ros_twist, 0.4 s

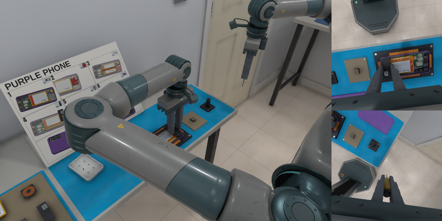R 460 -287 1000, 0 0 -100, 36 -93 0, 14. L 527 49 882, 0 0 -100, 2 100 0, 25. Base. Camera 83 537 1545, 53 -53 -66, -70 -71 0

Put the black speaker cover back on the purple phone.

right_twist: {linear: {x: 0.000, y: 0.000, z: 0.000}, angular: {x: 0.00, y: 0.00, z: 0.00}}
right_gripper: {position: 0.000}
left_twist: {linear: {x: 0.001, y: 0.000, z: -0.007}, angular: {x: 0.00, y: 0.00, z: 0.00}}
left_gripper: {position: 0.022}
cmd_vel: {linear: {x: 0.000, y: 0.000}, angular: {z: 0.000}}
